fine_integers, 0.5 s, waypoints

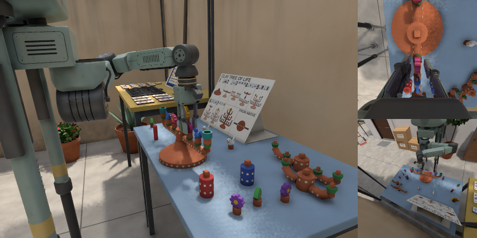R 548 69 147, 0 -1 -100, 100 9 0, 31. Base. Camera 266 -641 408, 31 90 -29, 94 -34 -5
54844,6928,14666,21087,23146,-66,3148,0,0,0

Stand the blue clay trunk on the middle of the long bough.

57600,2108,20864,20898,23340,-42,5750,-1,2,2
